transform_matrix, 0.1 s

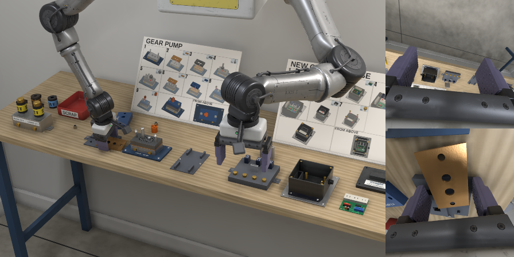R 26 -410 24, -21 -5 -98, 98 -3 -21, 68. L 585 258 414, 0 0 -100, 0 -100 0, 94. Base. Camera 1737 584 1206, -80 -31 -51, -34 94 -4
right matrix: 0.016 0.977 -0.213 0.026 0.998 -0.028 -0.054 -0.410 -0.059 -0.211 -0.976 0.024; gripper: 0.068
left matrix: 1.000 0.000 0.000 0.585 0.000 -1.000 0.000 0.258 0.000 0.000 -1.000 0.414; gripper: 0.094
base: 0.000 0.000 0.000

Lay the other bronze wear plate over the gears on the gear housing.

right matrix: 0.016 0.976 -0.219 0.025 0.998 -0.030 -0.060 -0.411 -0.065 -0.218 -0.974 0.023; gripper: 0.028
